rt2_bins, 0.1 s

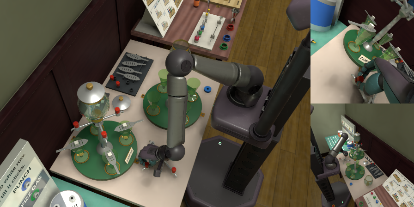R 329 390 52, 1 -1 -100, 100 0 1, 11, tips 16 34 124, 24 61 125, 7 61 125, -10 43 56, -22 42 51. Base. Camera 53 916 1335, 25 -53 -81, -89 -45 2

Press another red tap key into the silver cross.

0 128 128 128 128 128 128 254 128 128 128 128 128 128 128 128 128 128 128 128 128 128 128 128 128 128
